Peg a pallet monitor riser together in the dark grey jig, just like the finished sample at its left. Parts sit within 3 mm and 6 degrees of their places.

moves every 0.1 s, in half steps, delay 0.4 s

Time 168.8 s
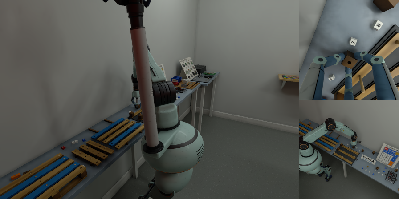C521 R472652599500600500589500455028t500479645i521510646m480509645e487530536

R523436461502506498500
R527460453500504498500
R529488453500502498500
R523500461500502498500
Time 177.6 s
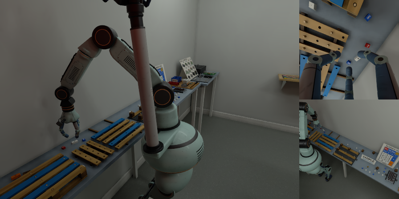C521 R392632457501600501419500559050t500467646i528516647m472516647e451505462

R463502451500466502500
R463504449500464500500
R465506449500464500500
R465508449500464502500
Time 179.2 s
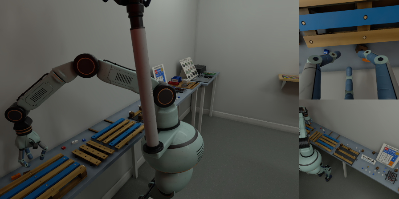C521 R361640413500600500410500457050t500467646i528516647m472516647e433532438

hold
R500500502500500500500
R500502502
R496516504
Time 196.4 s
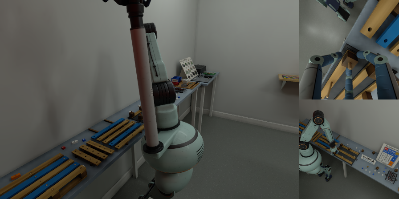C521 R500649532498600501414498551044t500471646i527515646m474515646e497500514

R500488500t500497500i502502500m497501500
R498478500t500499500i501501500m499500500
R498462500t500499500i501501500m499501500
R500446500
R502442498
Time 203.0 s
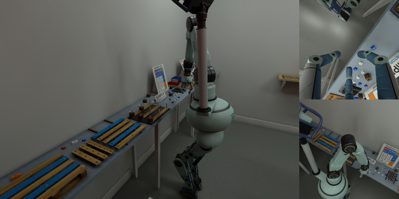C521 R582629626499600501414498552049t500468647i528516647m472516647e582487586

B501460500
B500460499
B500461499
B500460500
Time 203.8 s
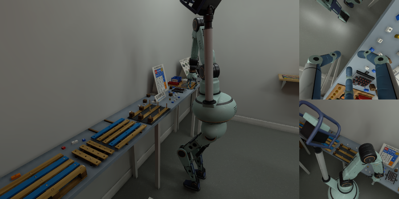C521 R601629656499600501414498552049t500468647i528516647m472516647e600487616

B500463500
B500464500
B500466500
B500467500
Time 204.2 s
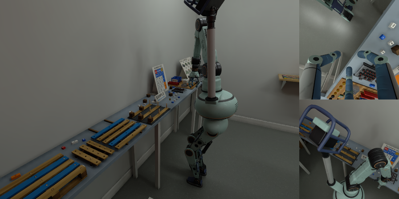C521 R609629671499600501414498552049t500468647i528516647m472516647e608487631

B500468500
B500469500
B500470500
B501472500
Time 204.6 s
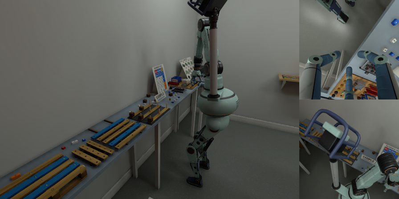C521 R616629683499600501414498552049t500468647i528516647m472516647e617487644

B501474500
B500476500
B500477500
B500478500
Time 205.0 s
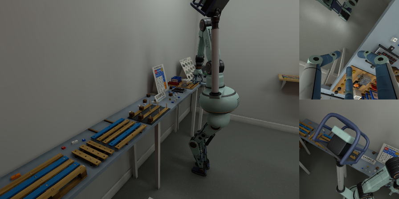C521 R624629696499600501414498552049t500468647i528516647m472516647e624487656

B500480500
B500482500
B500484500
B500486499
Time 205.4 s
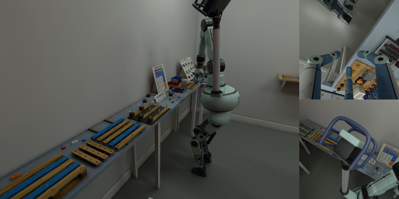C521 R630629705499600501414498552049t500468647i528516647m472516647e629487666

B500488499
B500490500
B500493501
B500494500
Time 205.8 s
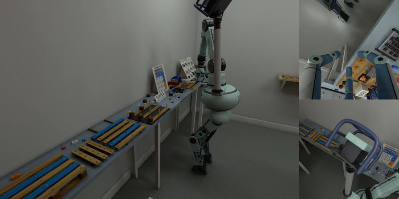C521 R634629712499600501414498552049t500468647i528516647m472516647e634487673

hold
B500498500
hold
hold
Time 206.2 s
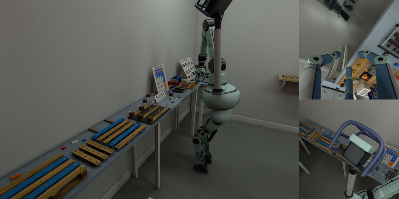C521 R636629715499600501414498552049t500468647i528516647m472516647e636487677

R490500504500492500500
R478500508502484502500
R468500513502478502500
R462500517502472502500
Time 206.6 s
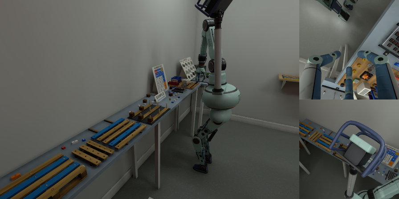C521 R636629716499600501414498552049t500468647i528516647m472516647e637487678

R456500519504468502500
R452500519504466504500
R450498519504466504500
R452498517504466502500
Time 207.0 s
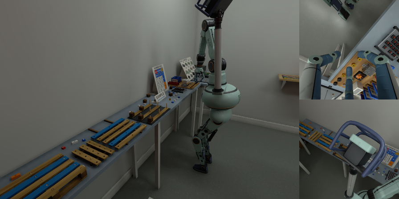C521 R631629718498600502408497540049t500468647i528516647m472516647e635488678

R452500517504466502500
R452500519504466504500
R454500519504466504500
R452500521506464502500
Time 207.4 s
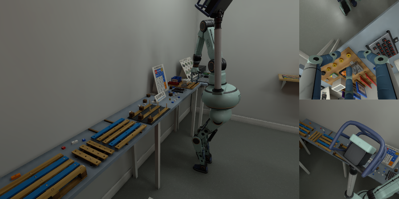C521 R620629722495600503401495515049t500468647i528516647m472516647e631489679

R450500521506464502500
R452498519506466502500
R452498519506466502500
R452500519506466502500
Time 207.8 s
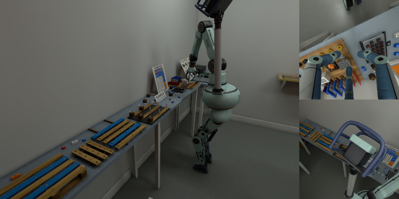C521 R610629726492600504401493488049t500468647i528516647m472516647e628491681

R454500519506466502500
R454500517506466502500
R452500519508466502500
R452500519508466502500
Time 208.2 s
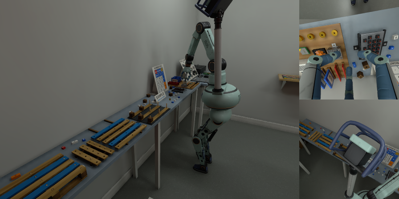C521 R599629731490599506408493462049t500468647i528516647m472516647e624493683

R454500519508468502500
R452502519508466502500
R452504519508466500500
R454506519508466500500
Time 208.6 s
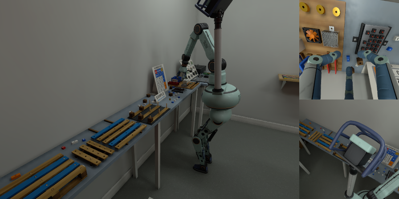C521 R588629735487599508421494439049t500468647i528516647m472516647e620495685

R454508519508466500500
R456510517508466500500
R456512517510466500500
R456514517510468500500
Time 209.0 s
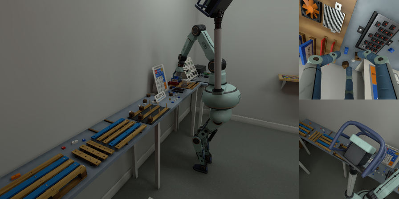C521 R577629739484598510440498420049t500468647i528516647m472516647e616498687

R456516517510468500500
R456516517510466500500
R456520517510466500500
R458522517510466500500
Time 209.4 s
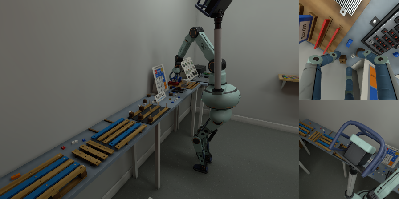C521 R567632743482598511463504407049t500468647i528516647m472516647e611503690

R458522517510466500500
R460522517510468500500
R462522515510472500500
R468520511510474500500
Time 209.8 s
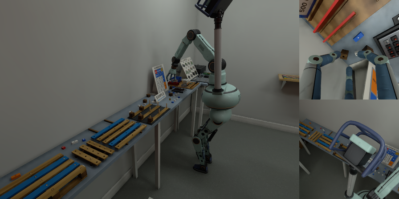C521 R558636747479597513488511401049t500468647i528516647m472516647e606508693

R476516509508480500500
R484512506504486500500
R492504504502494500500
hold
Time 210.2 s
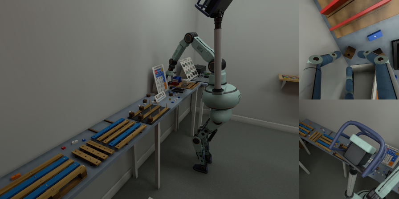C521 R549641751476596515511518402049t500468647i528516647m472516647e601515696

hold
hold
R502518500
R502538498
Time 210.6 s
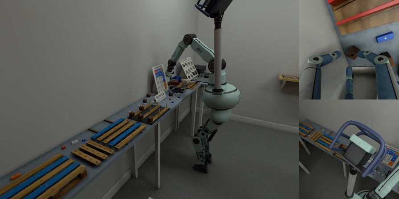C521 R546643752475596515520520404049t500468647i528516647m472516647e599518697

R500542498
R500532500
R500518500
R500506500
hold
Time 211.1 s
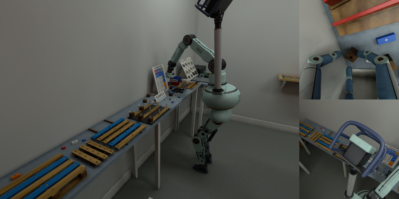C521 R546647752475596515520520404049t500468647i528516647m472516647e597521698

Rt500506500i495497500m505497500
Rt500512500i489494500m511494500
Rt500512500i489494500m511494500
Rt500504499i495497498m505497498
